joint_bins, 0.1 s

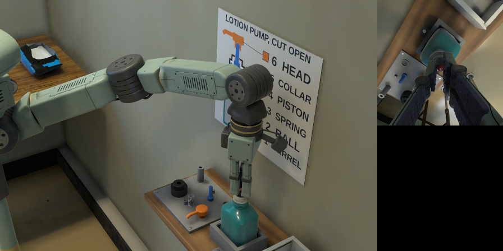R joints 45 110 85 54 76 106 -28, 406 -605 172, 0 0 -100, -96 -28 0, 9. Torso joints 570. Camera -367 -1035 871, 68 51 -53, 60 -80 0

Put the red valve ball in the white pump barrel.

128 128 128 128 128 128 128 14 128
